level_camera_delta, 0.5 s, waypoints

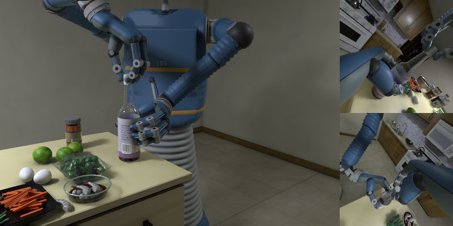R -142 180 1192, -1 100 1, 96 1 -27, 22, tips 26 50 197, 37 98 200, 6 97 199, -22 92 194. L -142 364 1187, -76 19 -62, -63 0 78, 68, tips 28 -25 198, 37 -118 200, 6 -120 200, -22 -119 194. Camera 489, 0 25 97, 100 0 0

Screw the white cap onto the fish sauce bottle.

R501500501499578500484t504529490i499482494m501491496r500501500 L500500501500500501485t502467494i500517497m500510497r501503499
